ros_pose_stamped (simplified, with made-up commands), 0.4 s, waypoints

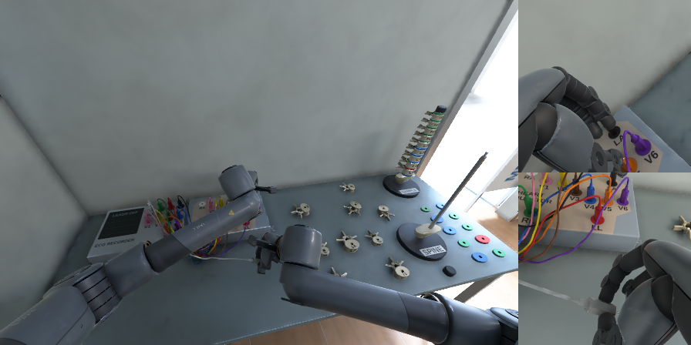R 454 11 111, -17 41 -90, 97 -10 -23, 0, tips 16 34 107, 25 57 108, 6 45 64, -13 42 57. L 674 40 161, 17 -7 -98, -99 0 -17, 22, tips 17 -28 123, 25 -67 125, 6 -67 124, -13 -40 65. Base. Camera 137 2 668, 80 2 -61, 3 -100 0
right_pose: {position: {x: 0.4545, y: 0.0112, z: 0.1110}, orientation: {x: -0.737, y: -0.636, z: -0.071, w: 0.217}}
right_gripper: {position: 0.0004}
right_thumb: {thumb_x: 0.0158, thumb_y: 0.0340, thumb_z: 0.1072}
right_index: {index_x: 0.0249, index_y: 0.0570, index_z: 0.1079}
right_middle: {middle_x: 0.0056, middle_y: 0.0448, middle_z: 0.0638}
right_ring: {ring_x: -0.0135, ring_y: 0.0422, ring_z: 0.0566}
left_pose: {position: {x: 0.6744, y: 0.0400, z: 0.1606}, orientation: {x: -0.704, y: 0.704, z: -0.086, w: 0.035}}
left_gripper: {position: 0.0223}
left_thumb: {thumb_x: 0.0170, thumb_y: -0.0280, thumb_z: 0.1232}
left_index: {index_x: 0.0253, index_y: -0.0668, index_z: 0.1246}
left_middle: {middle_x: 0.0056, middle_y: -0.0667, middle_z: 0.1244}
left_ring: {ring_x: -0.0132, ring_y: -0.0405, ring_z: 0.0649}
base: {forward: 0.0000, left: 0.0000, turn_left: 0.000}

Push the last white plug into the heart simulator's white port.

right_pose: {position: {x: 0.5158, y: 0.0215, z: 0.1319}, orientation: {x: -0.645, y: -0.680, z: -0.110, w: 0.332}}
right_thumb: {thumb_x: 0.0189, thumb_y: 0.0441, thumb_z: 0.1015}
right_index: {index_x: 0.0239, index_y: 0.0477, index_z: 0.1027}
right_middle: {middle_x: 0.0056, middle_y: 0.0448, middle_z: 0.0637}
right_ring: {ring_x: -0.0135, ring_y: 0.0432, ring_z: 0.0566}
left_pose: {position: {x: 0.6235, y: 0.0603, z: 0.1956}, orientation: {x: -0.685, y: 0.693, z: -0.221, w: -0.037}}
left_gripper: {position: 0.0224}
left_thumb: {thumb_x: 0.0171, thumb_y: -0.0277, thumb_z: 0.1232}
left_index: {index_x: 0.0259, index_y: -0.0673, index_z: 0.1247}
left_middle: {middle_x: 0.0056, middle_y: -0.0664, middle_z: 0.1244}
left_ring: {ring_x: -0.0132, ring_y: -0.0405, ring_z: 0.0669}
